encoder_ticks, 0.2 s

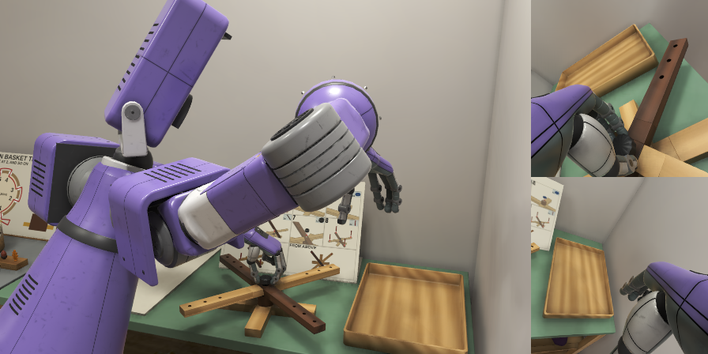R joints 30 119 18 130 99 -62 50, 404 -267 381, 0 0 -100, 100 0 0, 96, tips 15 -12 123, 21 106 124, 4 106 125, -13 107 122. L joints 102 52 -98 115 59 -43 27, 472 92 91, 0 0 -100, -68 73 0, 22, tips 19 -27 124, 23 -66 125, 5 -62 124, -10 -44 55. Torso joints 443. Base. Camera -340 -862 699, 62 74 -26, 76 -65 0
2391,3397,2255,3531,3178,1338,2620,96,15,-12,123,21,106,124,4,106,125,-13,107,122,3210,2638,931,3358,2715,1559,2354,22,19,-27,124,23,-66,125,5,-62,124,-10,-44,55,443,0,0,2048

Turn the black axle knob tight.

2391,3397,2255,3530,3178,1338,2619,96,15,-12,123,21,106,124,4,106,125,-13,107,122,3224,2636,916,3335,2790,1591,2240,6,17,-55,114,21,-53,121,6,-53,120,-10,-43,56,443,0,0,2048
